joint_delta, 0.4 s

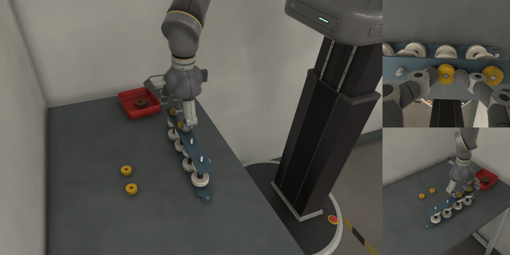R joints -19 49 -17 118 38 21 51, 506 30 119, 0 0 -100, -1 -100 0, 20, tips 0 -23 175, 30 97 175, 0 20 177, -30 97 175. Torso joints 950. Base. Camera 725 641 629, -29 -72 -63, -94 35 2

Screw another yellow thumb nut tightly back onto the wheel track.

R465512459498560527615485t500530486i500498501m500456475r500498501 B500500500
